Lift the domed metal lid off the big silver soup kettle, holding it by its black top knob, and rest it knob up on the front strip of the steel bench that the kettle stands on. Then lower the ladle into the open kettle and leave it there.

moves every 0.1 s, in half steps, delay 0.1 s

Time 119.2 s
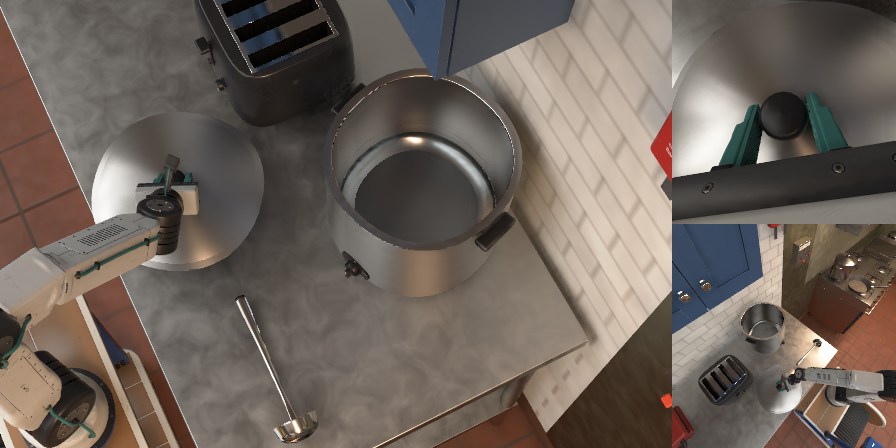C569 R409993458498572569600500503043

R494558502
R496542500500502500500
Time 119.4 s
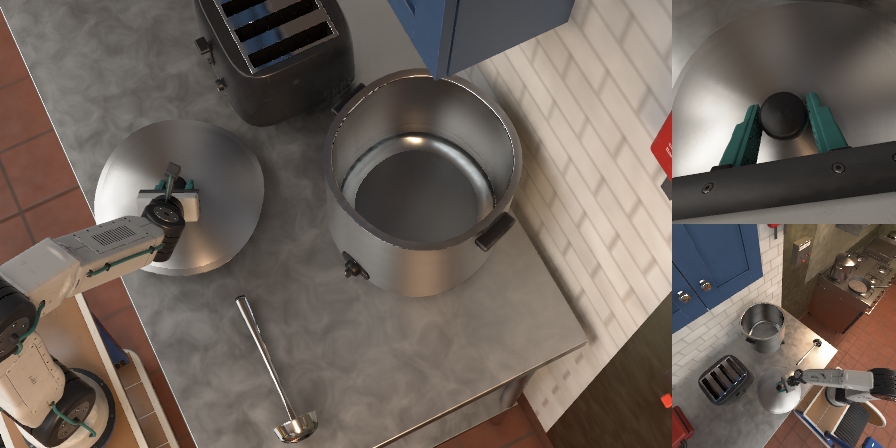C569 R408999458499572569600500501043

R500530500
R500514500
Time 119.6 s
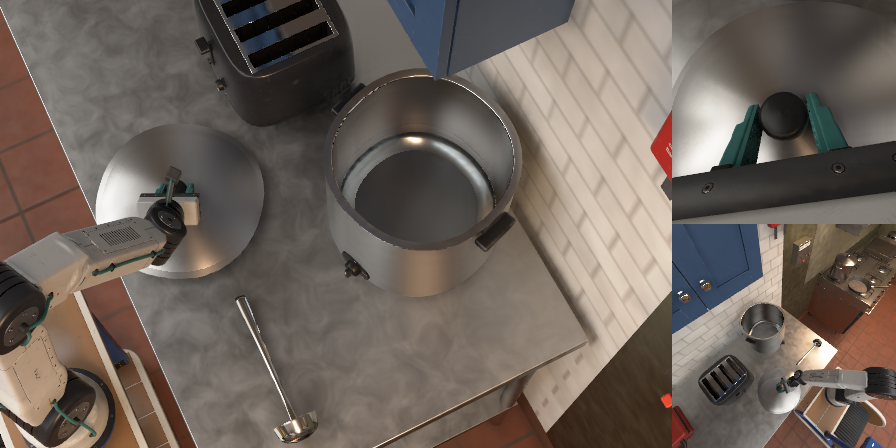C569 R408999458500572569600500500043

hold
hold
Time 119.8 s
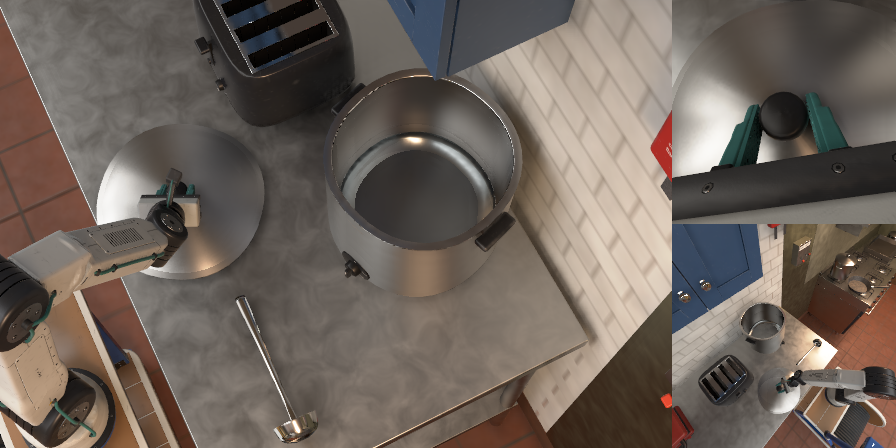C569 R408999459500572570600500500043

R500504500498500500529
hold
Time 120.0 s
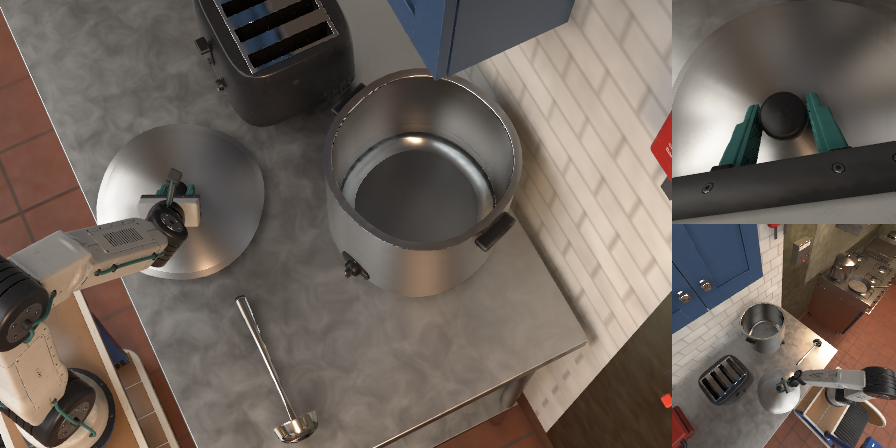C569 R408999459500572570600500500043

hold
hold
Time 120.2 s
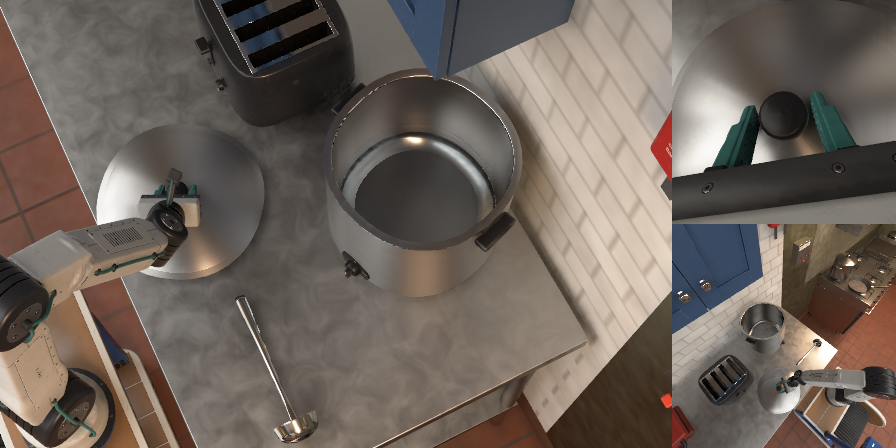C569 R408999458500572569600500500066

hold
hold
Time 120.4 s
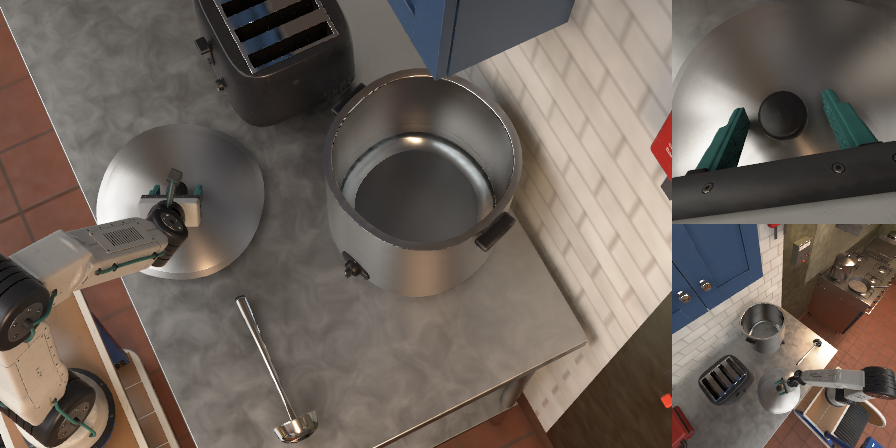C569 R408999458500572569600500500072

R499482490502498500500
R501462478504496500500
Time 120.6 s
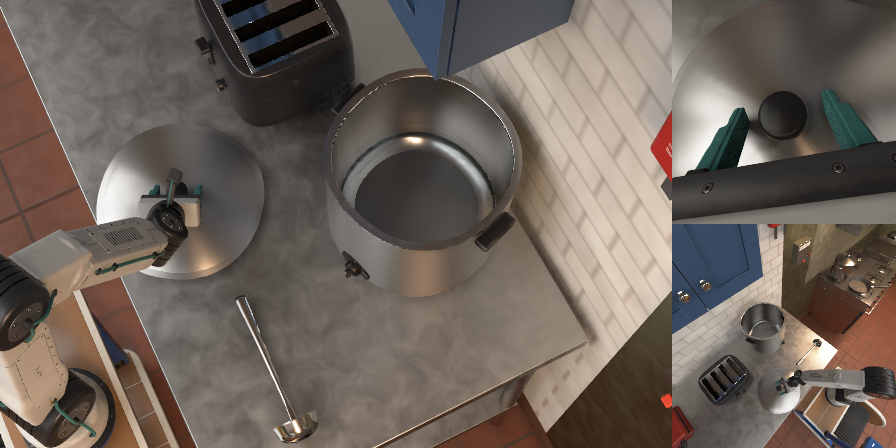C569 R408999458499572569600500501072

R508456454506490502500
R520466431506484502500
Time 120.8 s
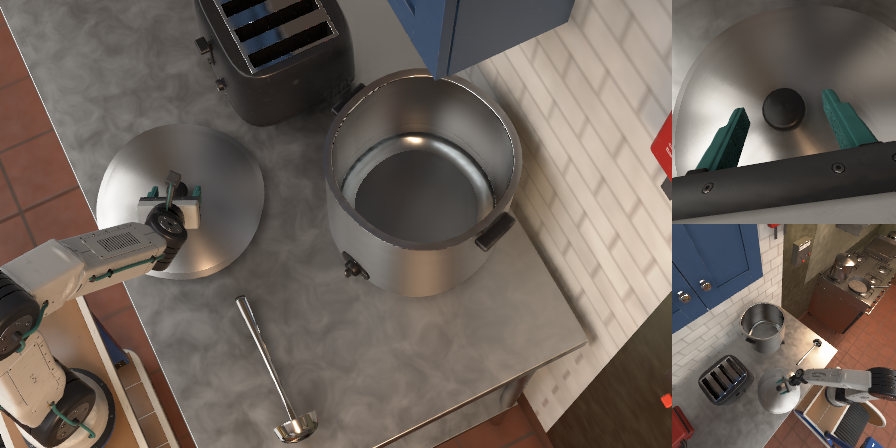C569 R408999455498571571600500503072

R534480418504480500500
R546494417500480500500
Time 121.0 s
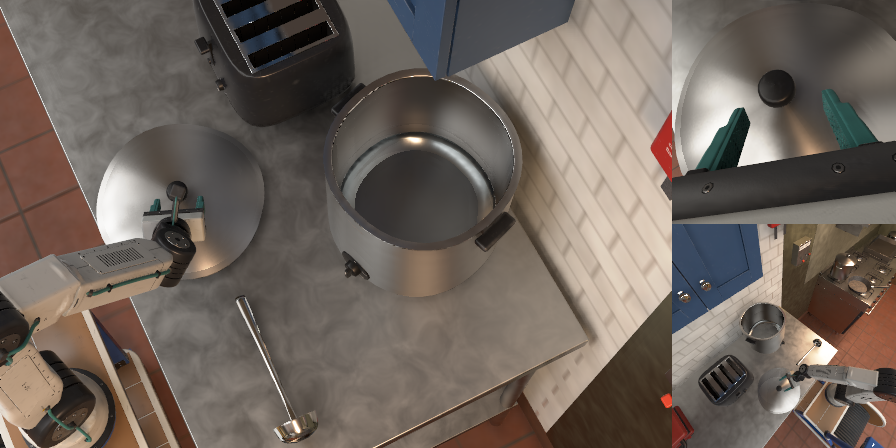C569 R411998446493569572600500510072

R556504419498482500500
R562506421496484498484
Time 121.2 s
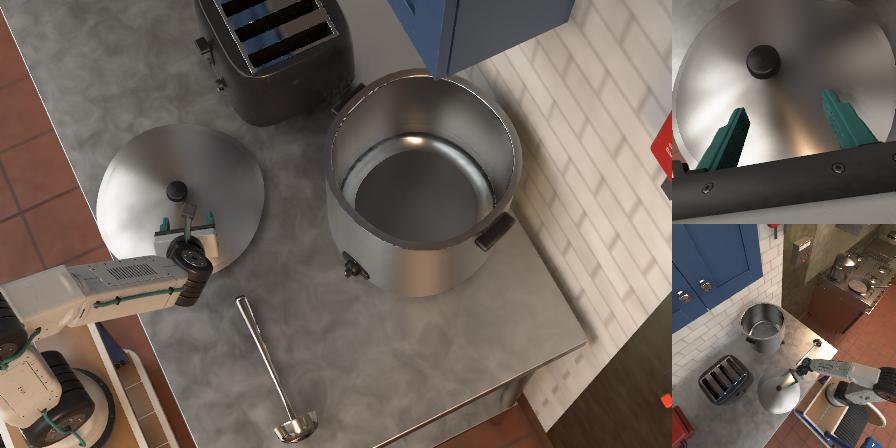C569 R417998437487569571599500517072

R564508423494484496500
R562508423494484496500
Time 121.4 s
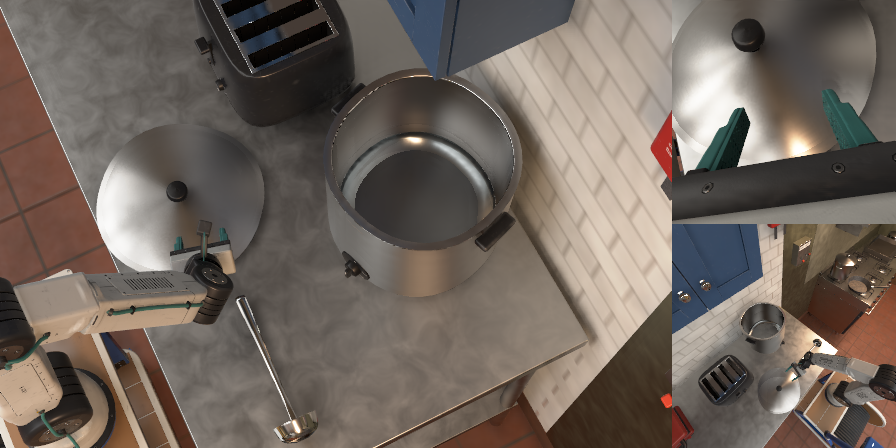C569 R423998428484570569597500523072

R562508421494484498500
R560508421494484498500
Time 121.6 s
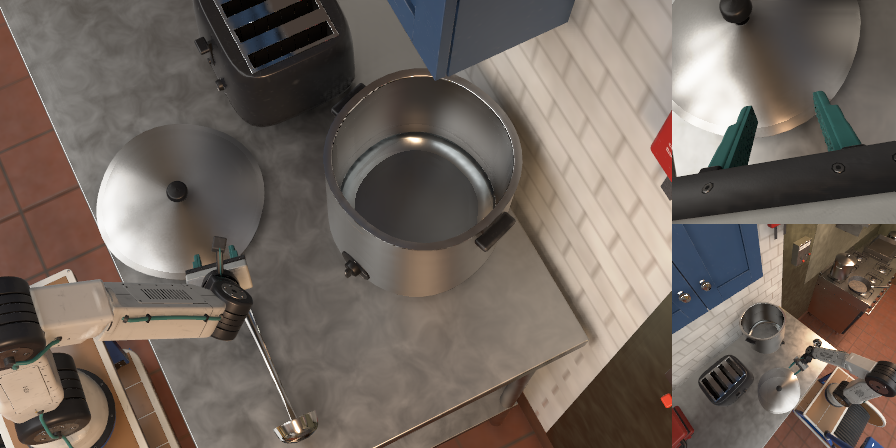C569 R430999420480572567596499529056

R556506421496486498500
R550504425496488500500
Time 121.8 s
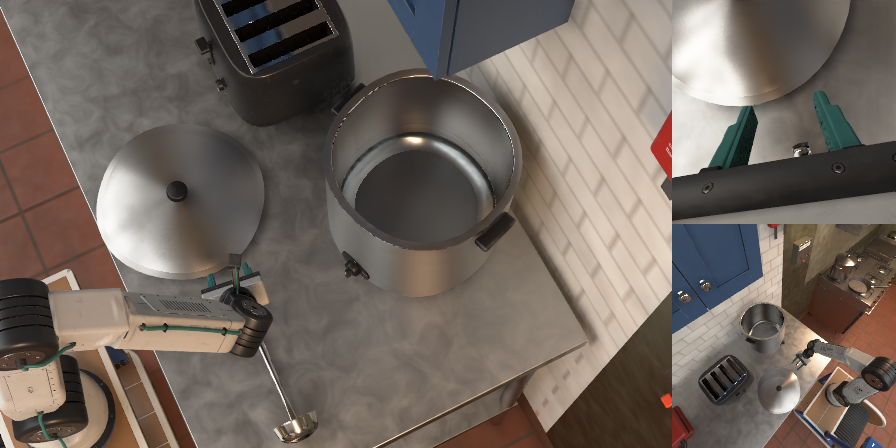C569 R437999411477573564594499535056

R539504442496490500500
R528504460496492500500
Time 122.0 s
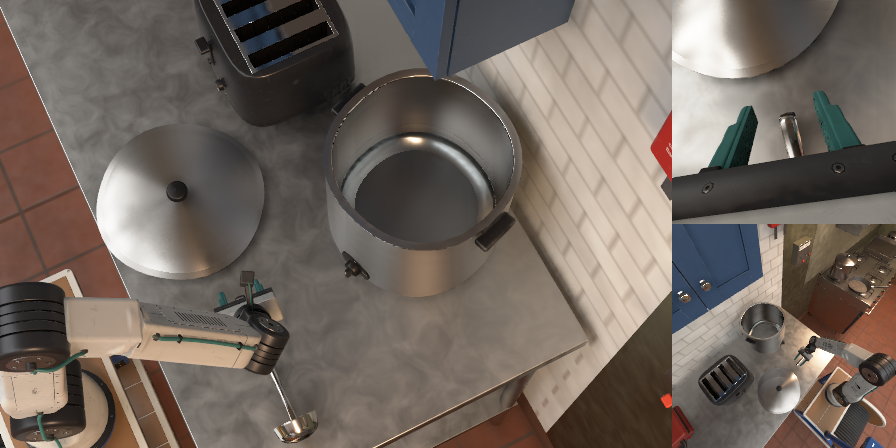C569 R442999403474574563592500538056

R515502479498496500500
hold
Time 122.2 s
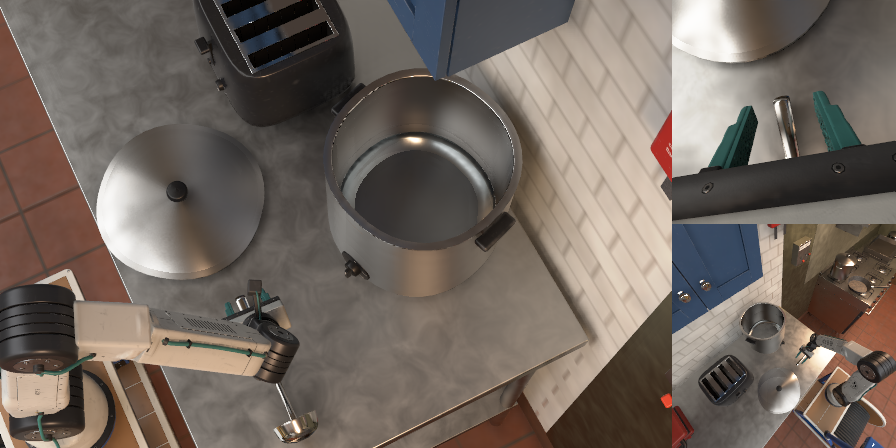C569 R444999400473574561591500541056

hold
hold
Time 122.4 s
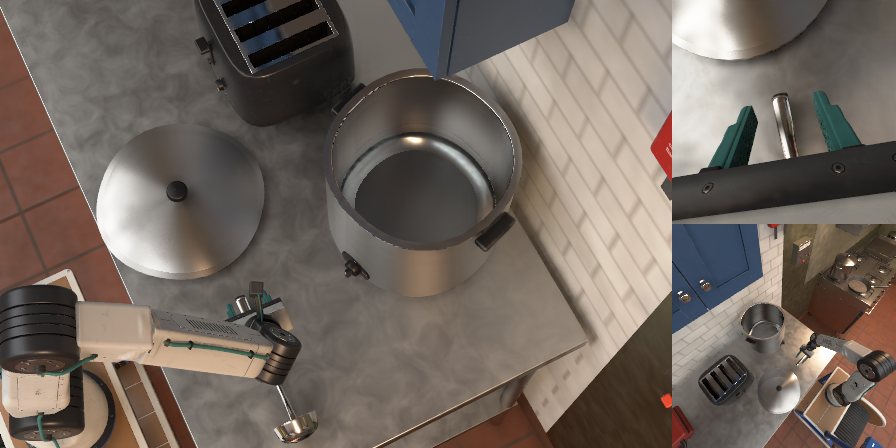C569 R444999399473574561591500541056

R494512508502500502500
R487526515506498504500
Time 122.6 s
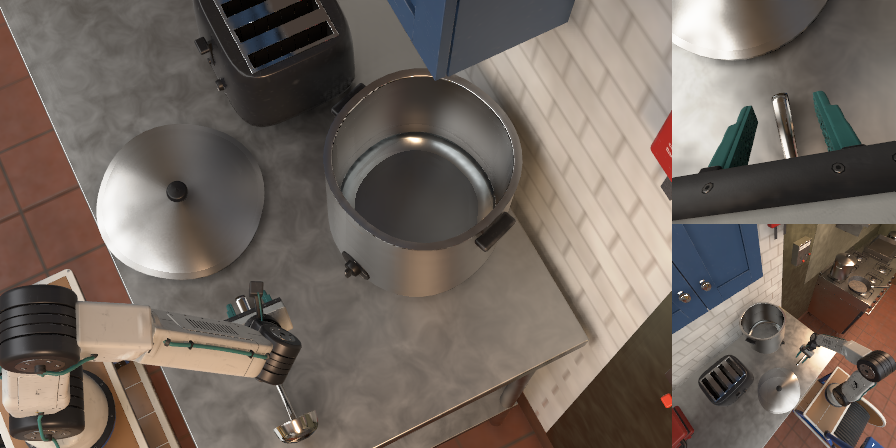C569 R444999400473574561591500541056

R479540521512496505500
R477544525514498505500
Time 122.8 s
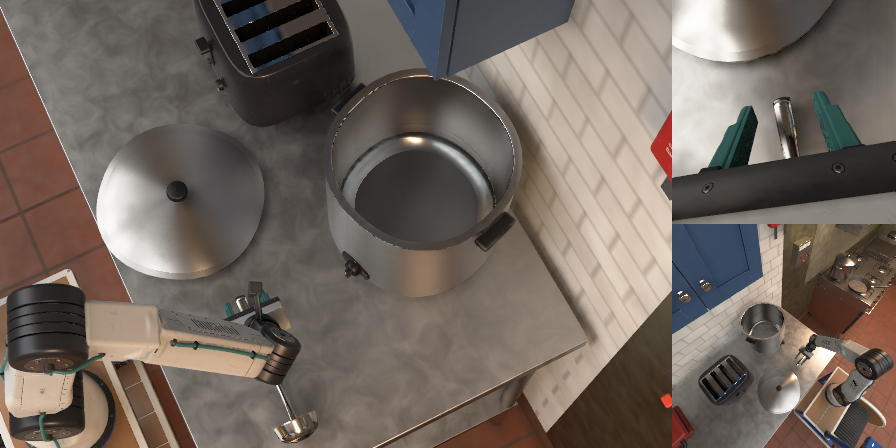C569 R442999402471572563591500542056

R483542523510498503500
R487532517504498502460
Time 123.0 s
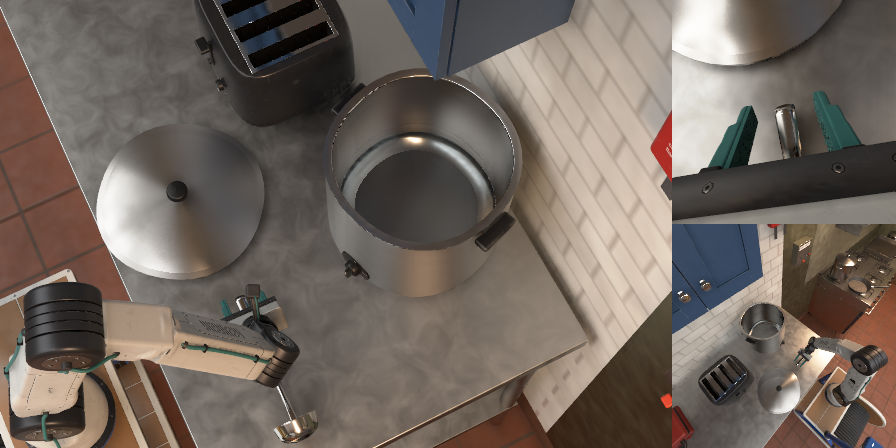C569 R440999404469568567590500543056

R491526513500500500460
R495518510500502500460
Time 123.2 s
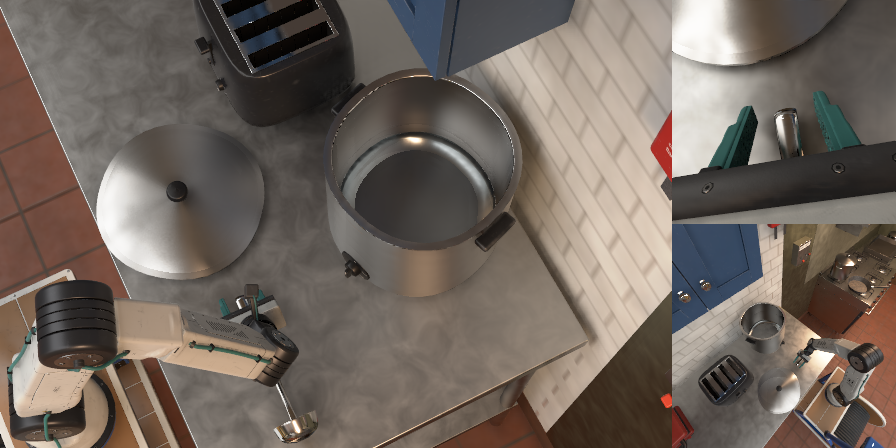C569 R439999406468567567590500543056

R498510504
R500504500500500500465
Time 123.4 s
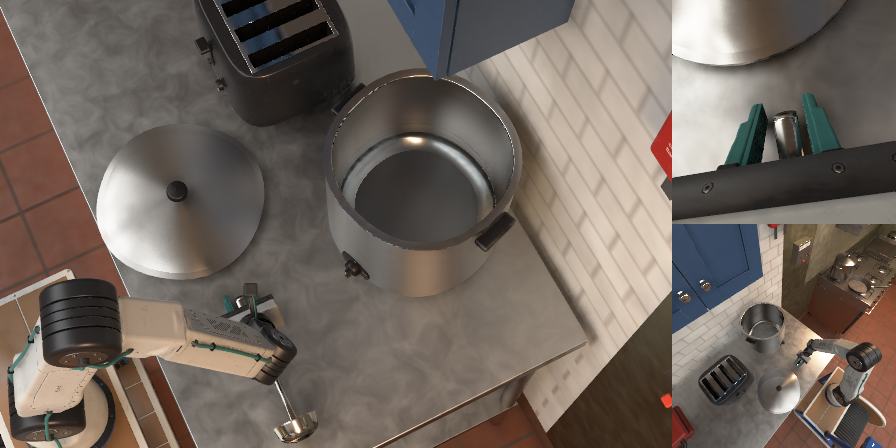C569 R438999407468567567591500543022

R498502500
hold
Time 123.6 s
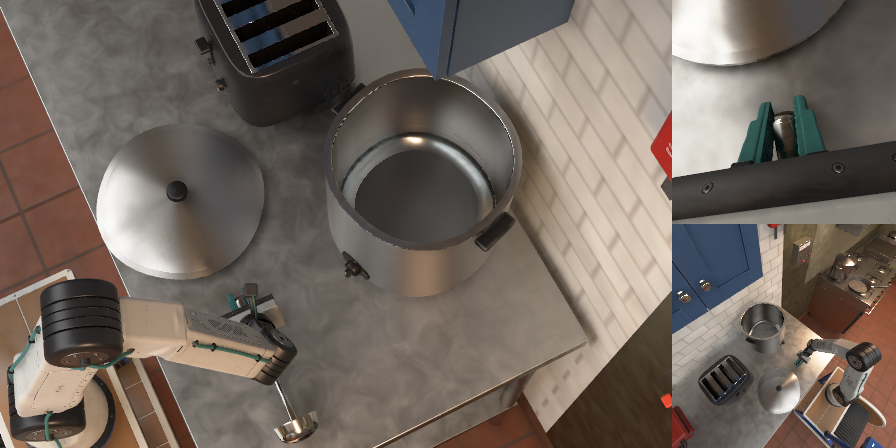C569 R438999407468567567590500543020

hold
hold
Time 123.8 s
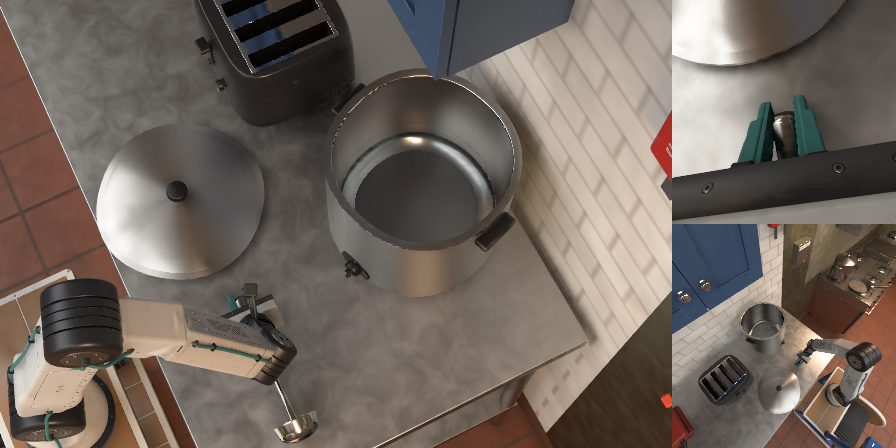C569 R438999407468567567590500543020

R498480500
R500456500
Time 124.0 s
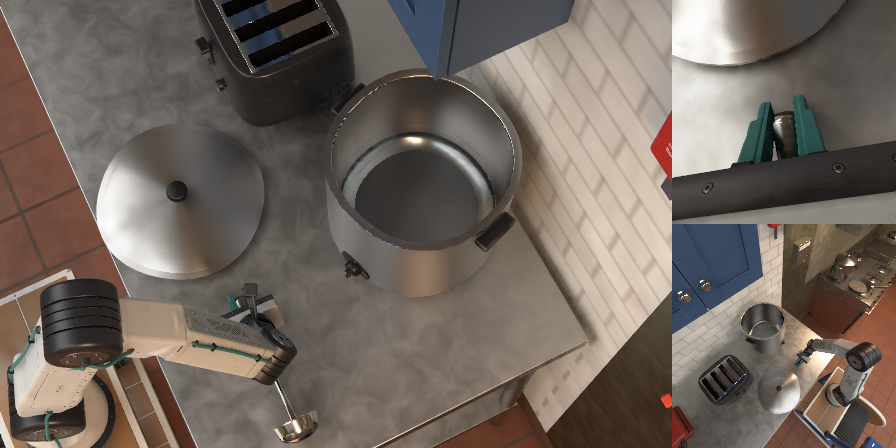C569 R438999407468567567590500543020

R502428496
R504410494
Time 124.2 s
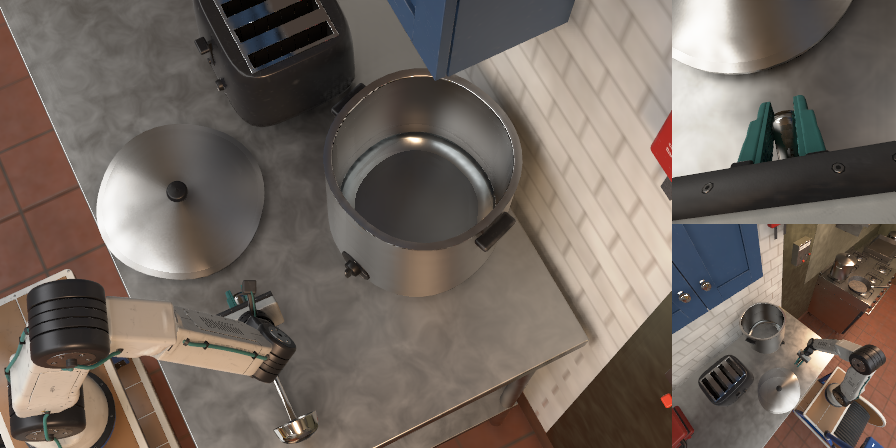C569 R438999407468567567590500543020

R505400488
R509398480
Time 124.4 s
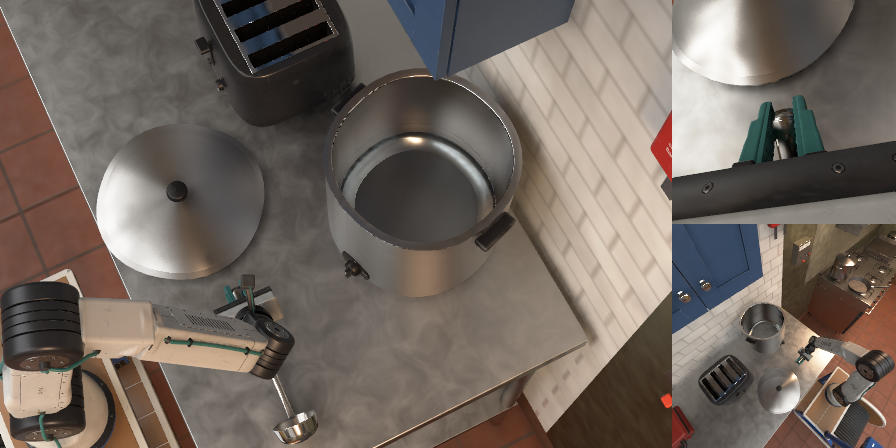C569 R439997406468567567591500542019

R513396471
R516400467
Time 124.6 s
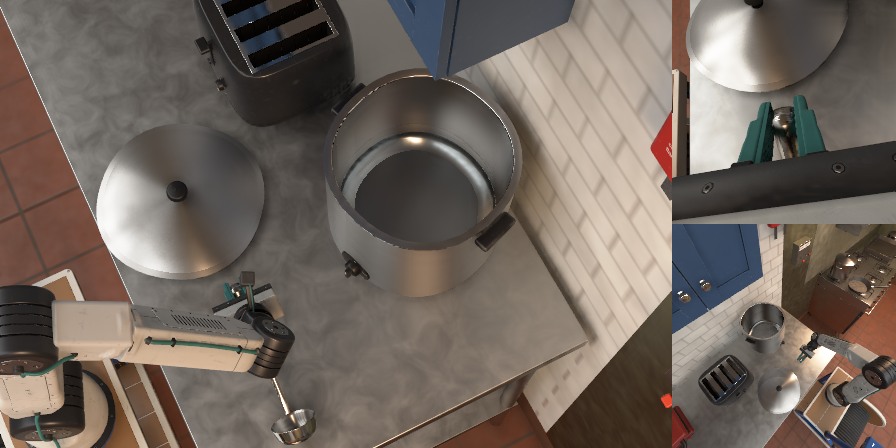C569 R440986403468567567591500542020

R520404459
R523410451
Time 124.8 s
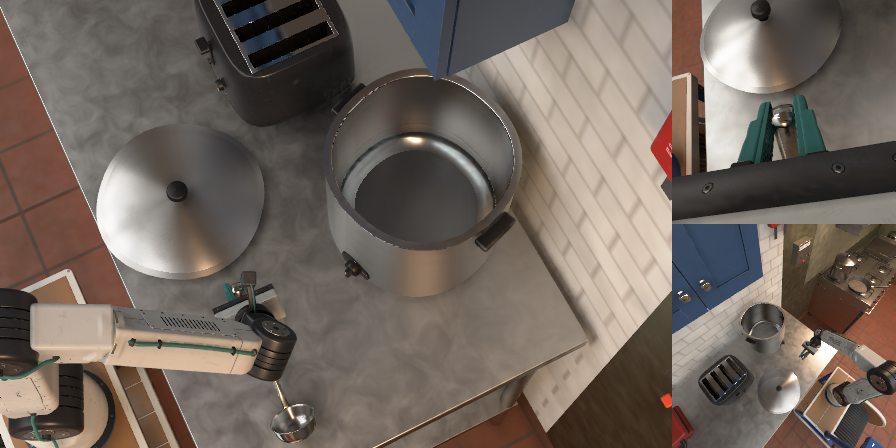C569 R442975399468567567591500542020

R527416442
R529420438
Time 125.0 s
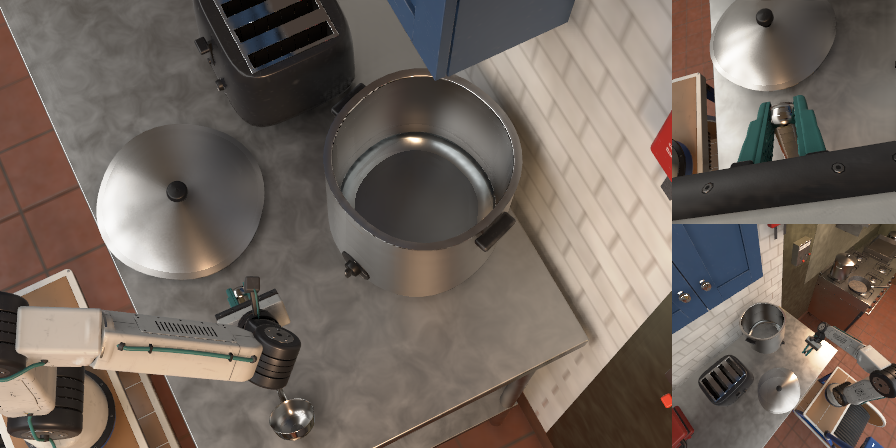C569 R445965393468567567591500542020

R533420440
R533416448500500500500
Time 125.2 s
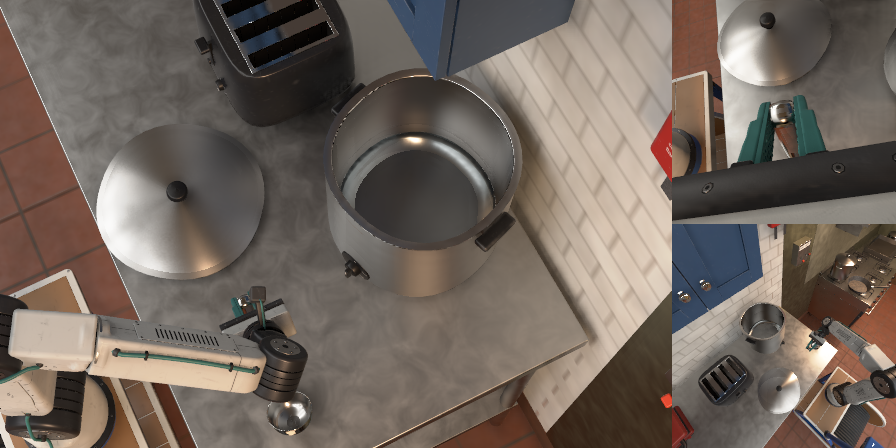C569 R448956386468567567591500542020

R533408472500502502500
R532402498500506504500
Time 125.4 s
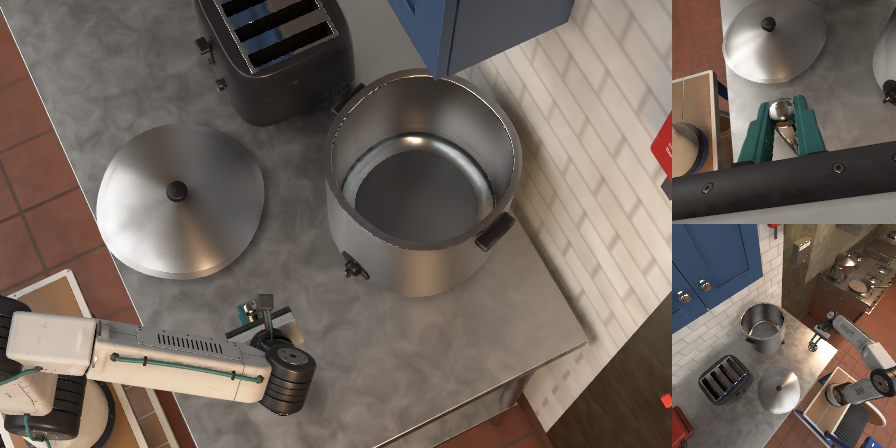C569 R452946381469567568591500542020

R529402518500506506500
R528402531502506506500
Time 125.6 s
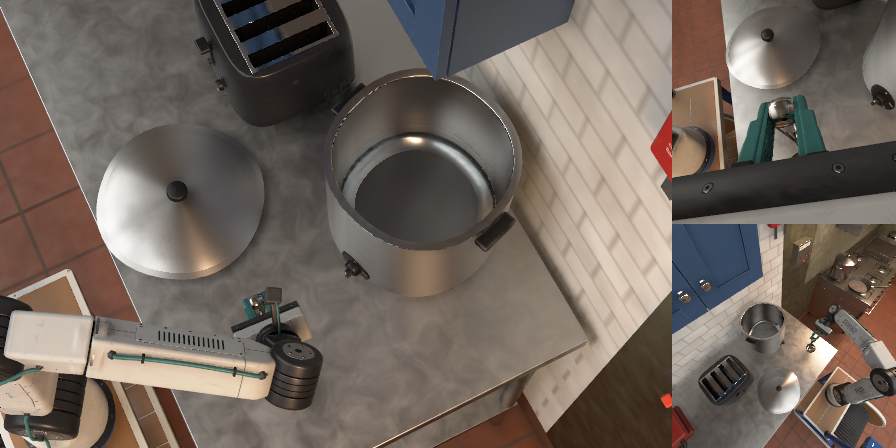C569 R455935382469566568592502540020

R528402539504508504500
R528404543504508504500
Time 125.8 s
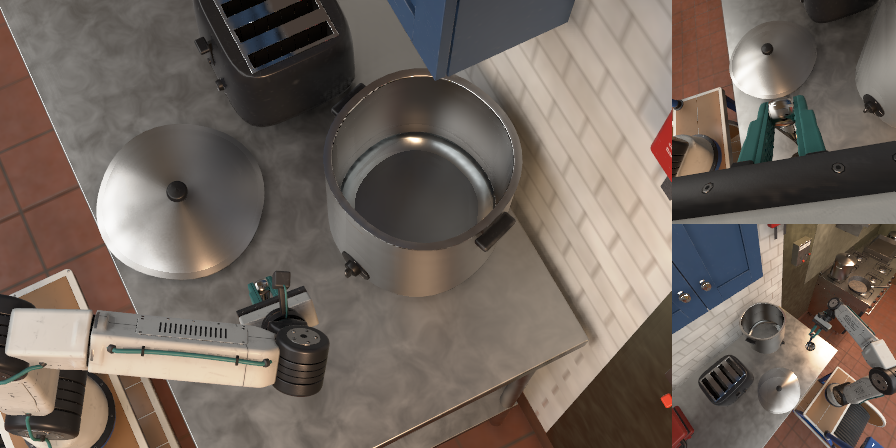C569 R458925386469565569593504538020

R528404547504508504500
R529406549506508502500
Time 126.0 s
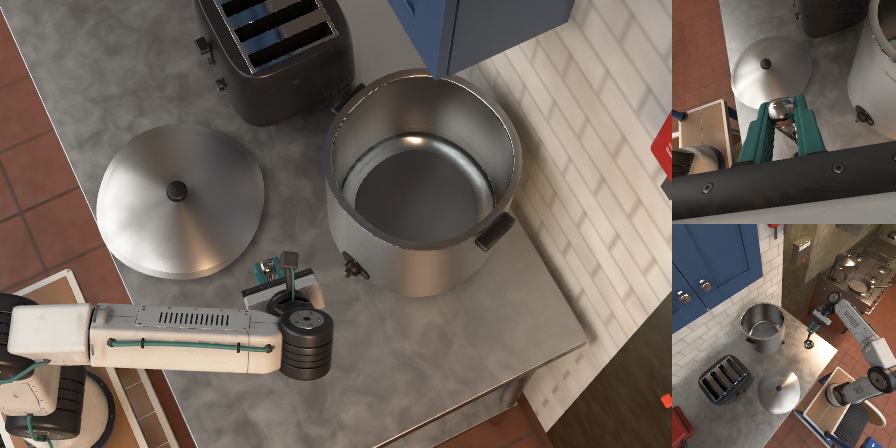C569 R461914391470564570594506535019

R527408551506508502500
R525410553506508502500
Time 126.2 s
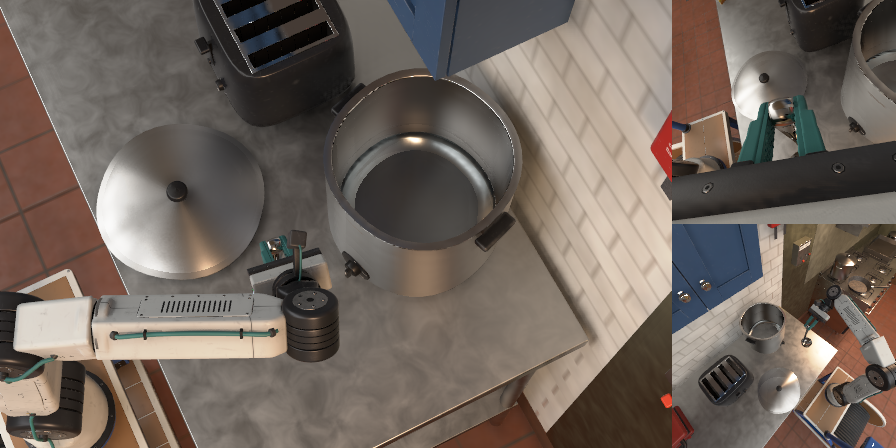C569 R464903396472563573595506532019

R527412557508508500500
R527410561510508497500
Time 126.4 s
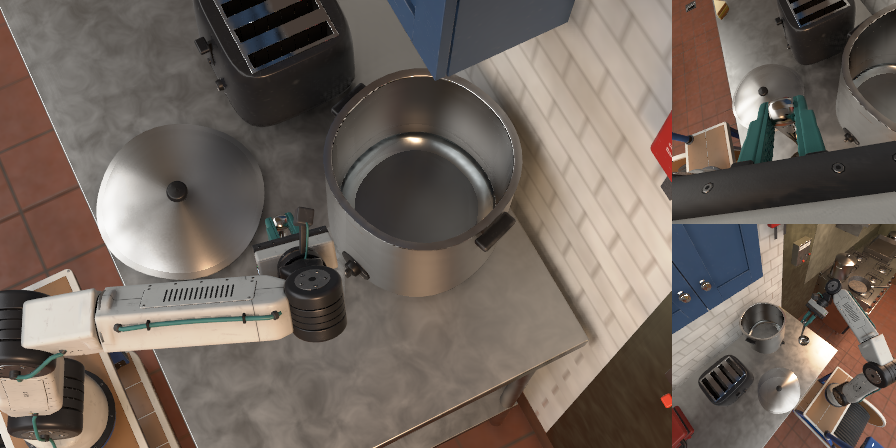C569 R467894402473561574595506530019

R527414565510508497500
R526416567510508495500
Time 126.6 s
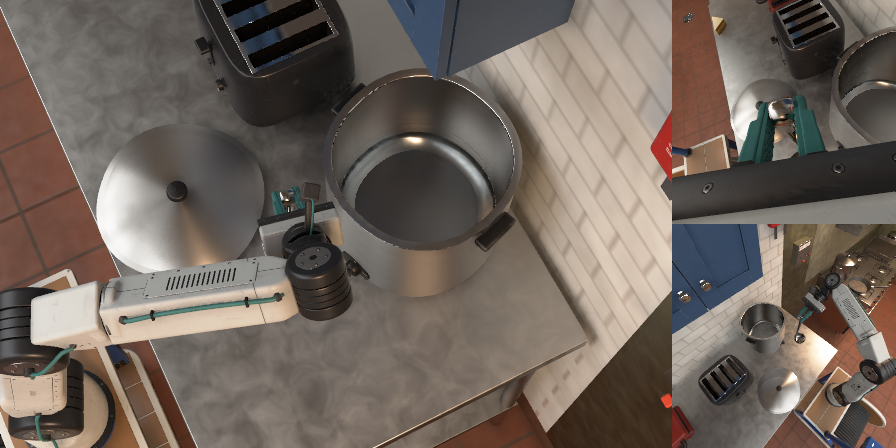C569 R470884409476559577596504527019

R528420571512510493500
R530426575514512491500
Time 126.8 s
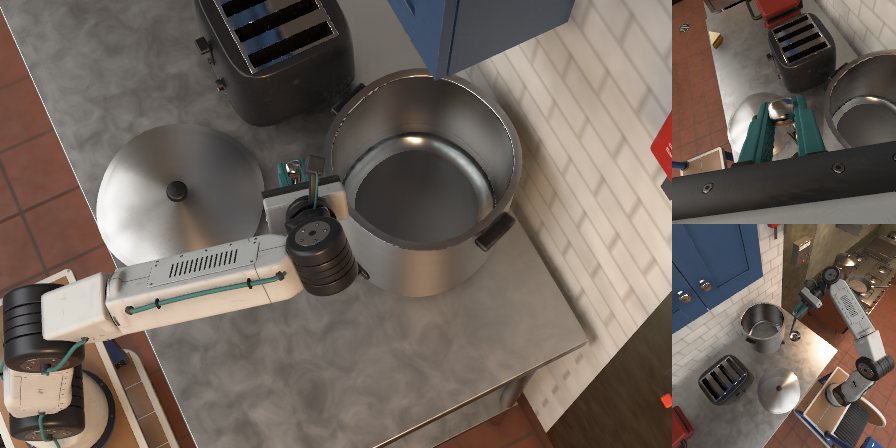C569 R473875416479557580597501524019

R530436579513512489500
R532446578513512487500
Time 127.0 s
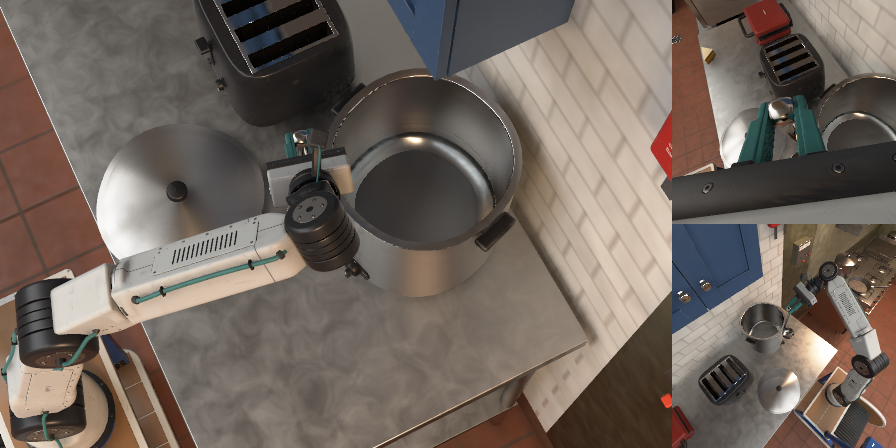C569 R476867425485553583598497520019

R530464567513512489500
R523482549510510491500
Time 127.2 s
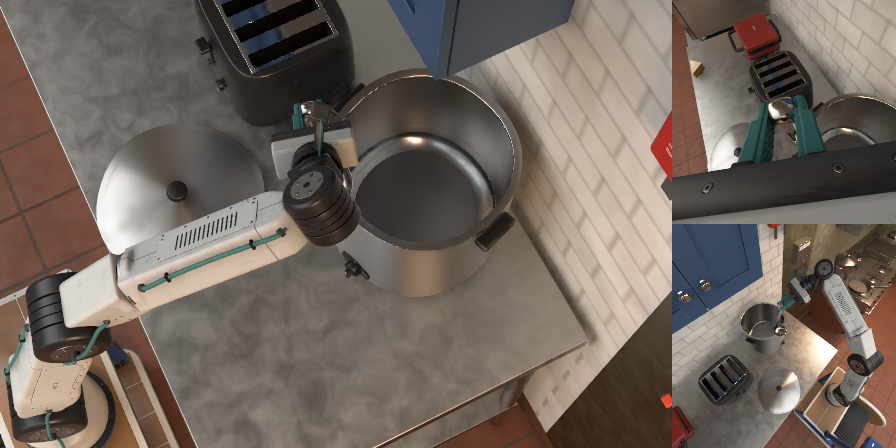C569 R479861433491550586598491516019

R511494525506506494500
hold
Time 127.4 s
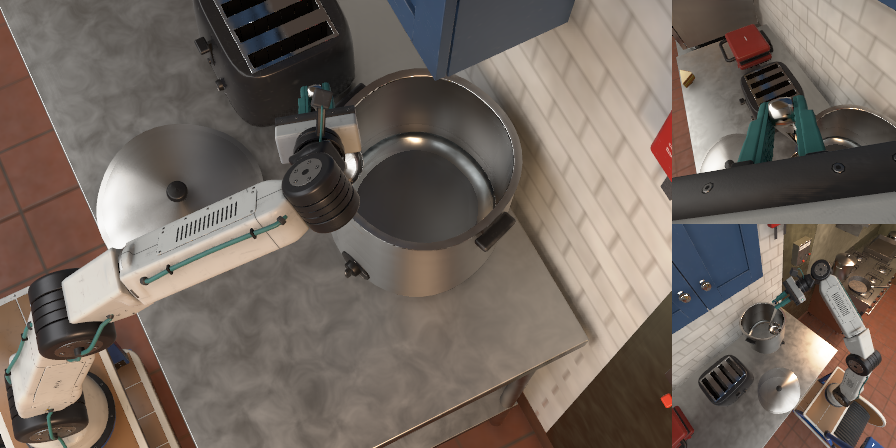C569 R482860438495547588599488512019

R500498498
hold
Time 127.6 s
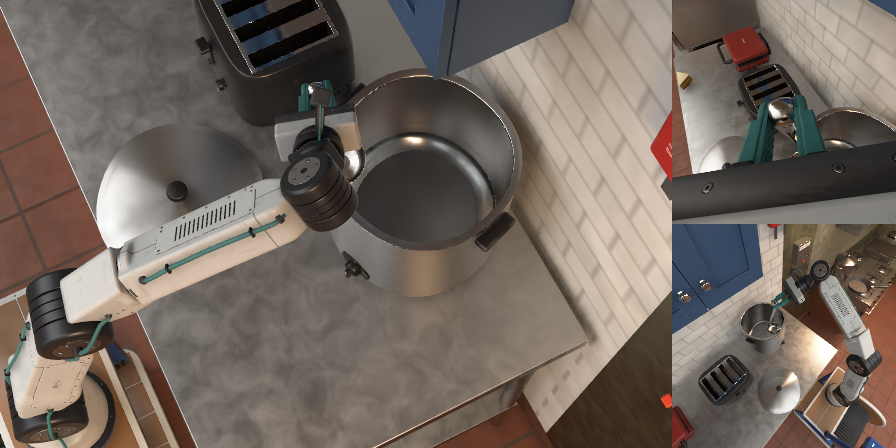C569 R481860438495547588599488512019

R504502500
R520512507498506498500
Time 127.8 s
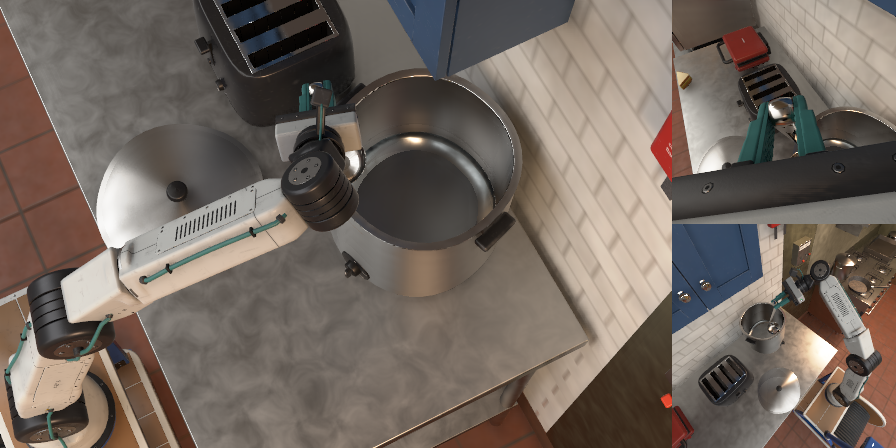C569 R482860438495547588599488512019

R541526516496514496500
R559546525494522498500
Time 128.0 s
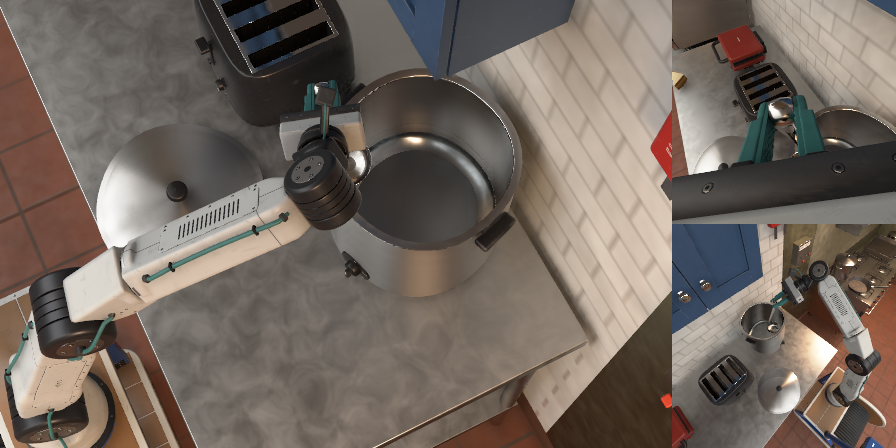C569 R485862439499548588599487509019

R569564526492528500500
R570578528492532502500
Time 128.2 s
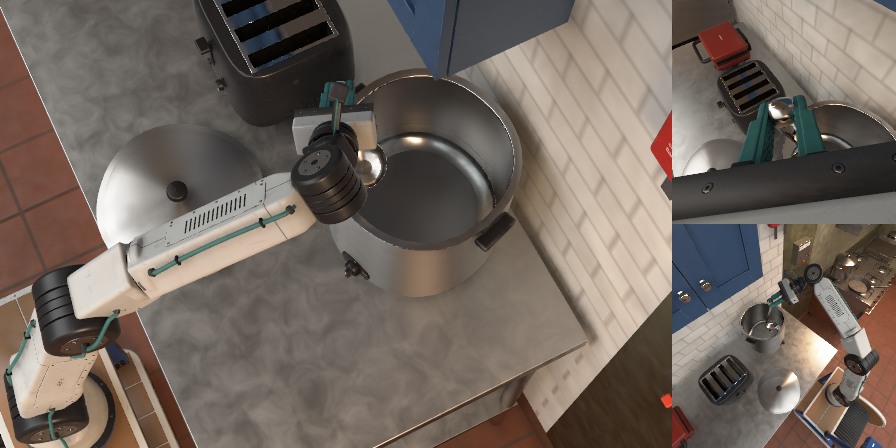C569 R492868442507550586599486500019

R563584527492532504500
R561588525492530506500
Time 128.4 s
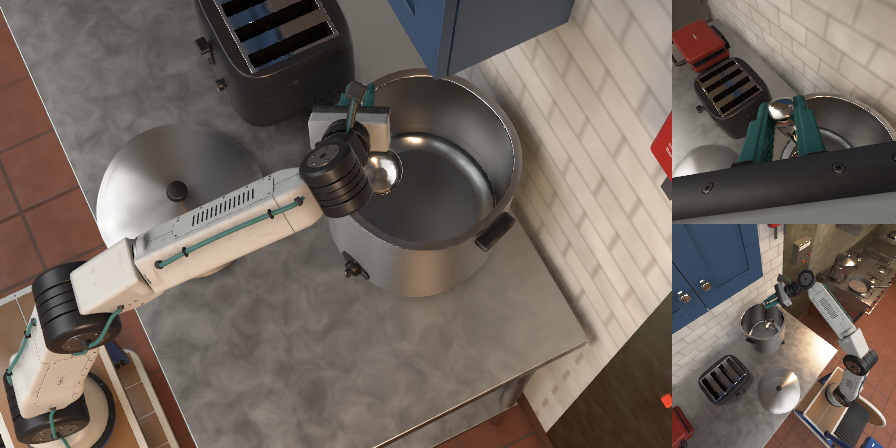C569 R499877446517553583599487489019

R557590525492530508500
R555590523494532508500
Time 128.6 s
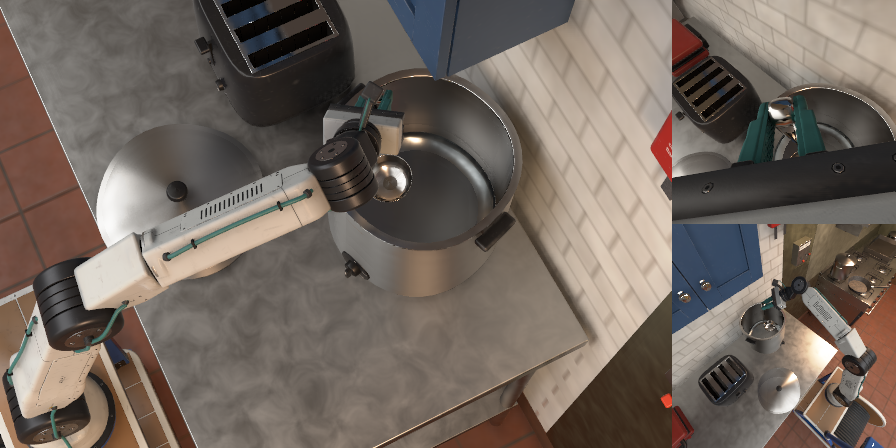C569 R506886448524556579597489478019

R555588525496530506500
R559586525498530506500
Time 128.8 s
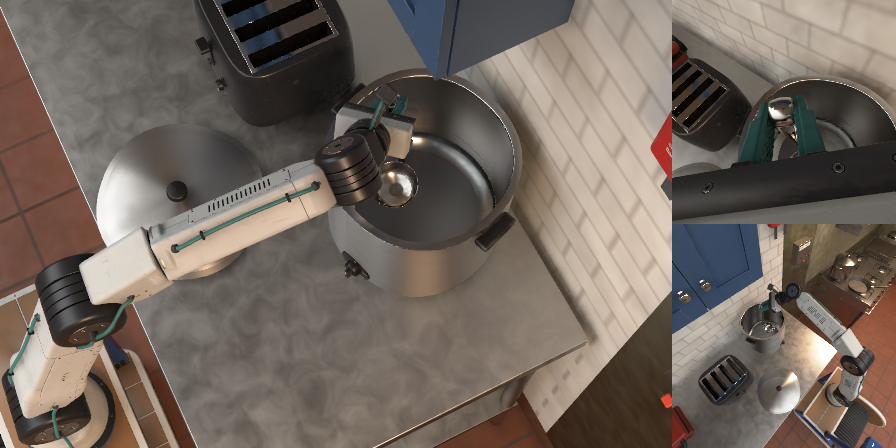C569 R512896451532558575594491467019

R563586527498532508500
R565584527500534508500
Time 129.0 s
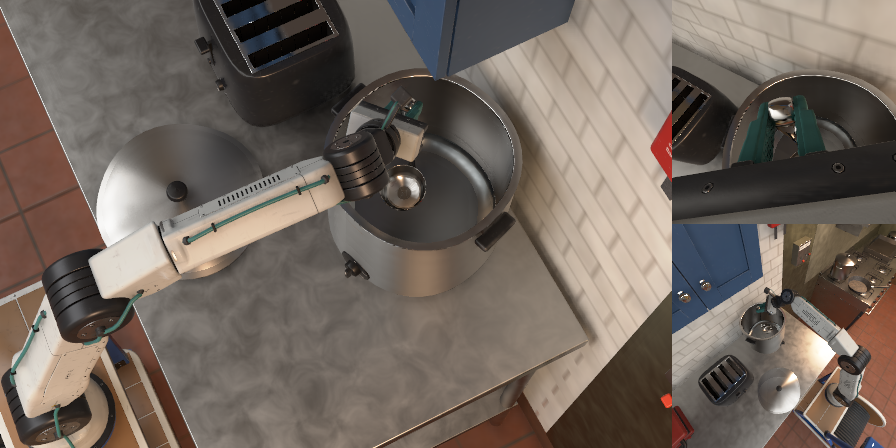C569 R519906454538559571590494457019

R565582527502532506500
R561578527502530504500
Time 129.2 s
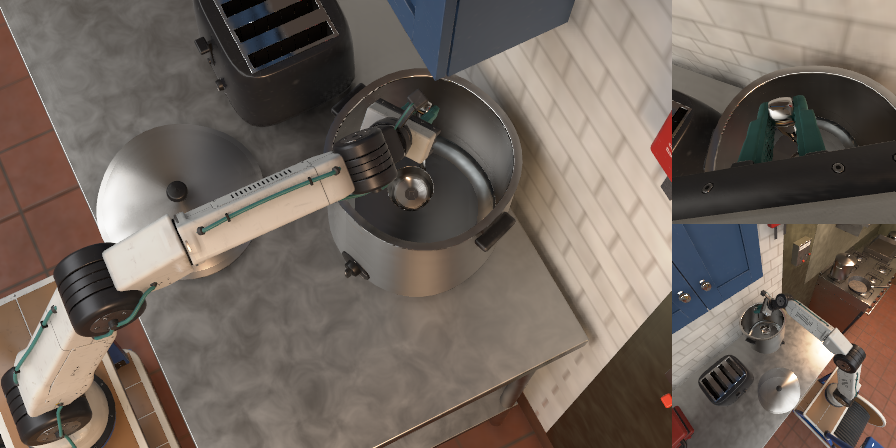C569 R526915457545560566584496446019

R557572525502526504500
R543560524500518502500
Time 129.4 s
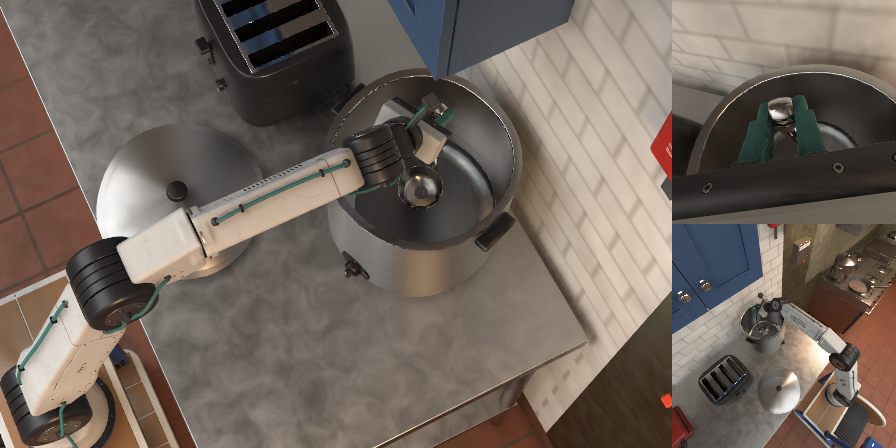C569 R533923460551560562578498437019

R533548520500512502500
R529528524
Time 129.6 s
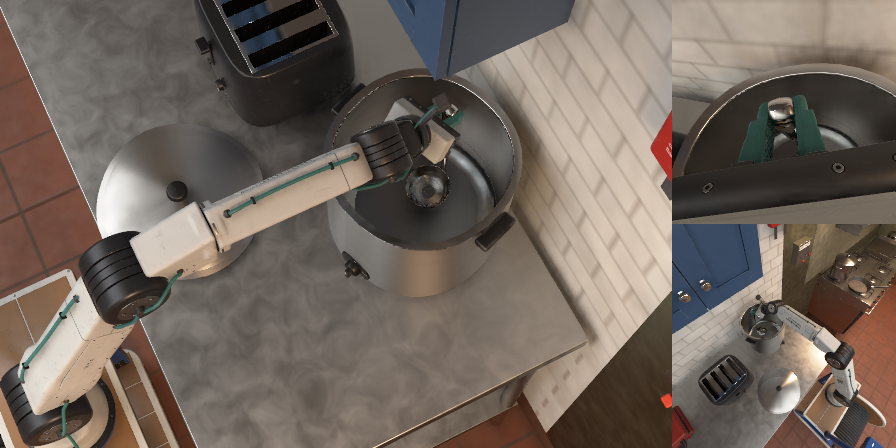C569 R537930463554560558574498433019

R532516530
R532508534
